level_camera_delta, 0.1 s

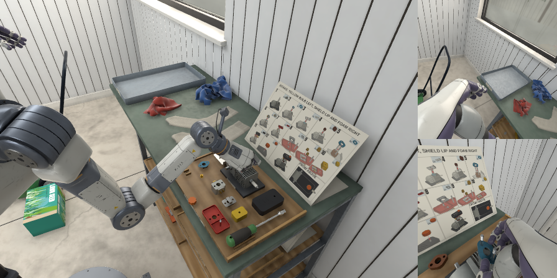R 130 623 640, 25 86 45, 87 0 -49, 17, tips 16 24 106, 17 68 108, 6 44 66, -10 42 59, -22 40 54. L -706 303 927, 76 64 8, 19 -11 -98, 96, tips 15 12 123, 21 -106 124, 4 -106 125, -13 -107 122, -28 -104 102. Camera 739, 0 63 78, 100 0 0

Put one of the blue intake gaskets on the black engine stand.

R501520501500500500496t500501500i500495498m500500500r500500500l500500500 L501500500500500500500
